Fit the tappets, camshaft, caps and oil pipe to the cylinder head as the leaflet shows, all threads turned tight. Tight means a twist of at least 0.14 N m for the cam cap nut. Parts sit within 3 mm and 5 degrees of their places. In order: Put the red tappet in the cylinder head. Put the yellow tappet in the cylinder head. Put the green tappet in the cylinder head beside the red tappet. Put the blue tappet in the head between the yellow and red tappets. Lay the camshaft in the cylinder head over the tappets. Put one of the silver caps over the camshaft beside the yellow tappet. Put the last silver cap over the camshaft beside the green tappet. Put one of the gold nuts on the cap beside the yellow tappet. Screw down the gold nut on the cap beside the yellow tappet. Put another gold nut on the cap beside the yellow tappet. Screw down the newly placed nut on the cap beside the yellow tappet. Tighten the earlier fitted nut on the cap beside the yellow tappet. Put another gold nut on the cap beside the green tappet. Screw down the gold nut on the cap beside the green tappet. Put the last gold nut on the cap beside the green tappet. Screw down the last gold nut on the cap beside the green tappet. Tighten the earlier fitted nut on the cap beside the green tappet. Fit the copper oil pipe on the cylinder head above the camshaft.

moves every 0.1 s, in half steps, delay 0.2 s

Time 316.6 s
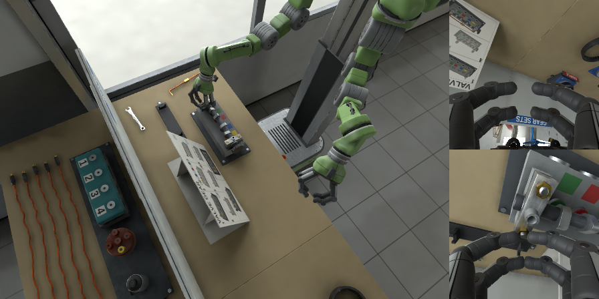C562 R478746438478594473577500437010t519486632i518512631m482507630r482493630e553697500 L573695311462575445586507450017t519517631i518483631m482484630r482517631e625686406

Rt500496499i500506499m500508500r500492500
Rt500498499i500503499m500508501r500492501
Rt500500499
Rt500501500i500499500
Rt500501500m500502501
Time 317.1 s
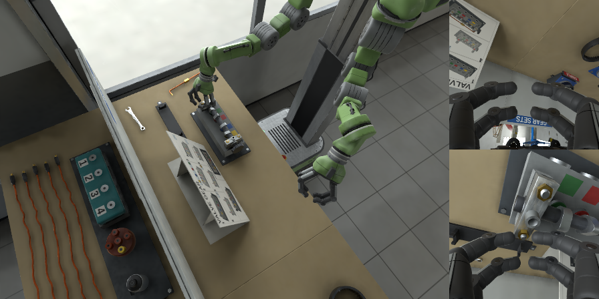C562 R478746438478594473578500437020t519482631i518517631m482514630r482486630e553697500 L573695311462575445586507450017t519517631i518483631m482484630r482517631e625686406

Rt500501500
hold
R502496504
R502494504r500499500
R499492503
hold
R501496502
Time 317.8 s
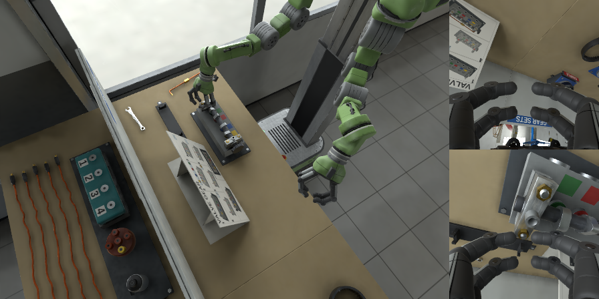C562 R478746438478594473578500437017t519483631i518516631m482516631r482484630e553697500 L573695311462575445586507450017t519517631i518483631m482484630r482517631e625686406

hold
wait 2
R512486510
R526478516500502500500
R547480528
R562494534500504500500
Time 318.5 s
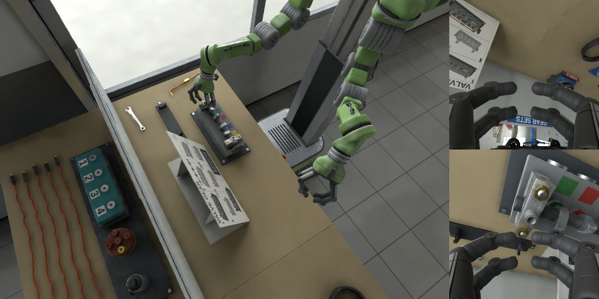C562 R479744439478594473577500437017t519483631i518516631m482516631r482483630e554697501 L573695311462575445586507450017t519517631i518483631m482484630r482517631e625686406

R554508531
R535516521
R514512511
hold
hold
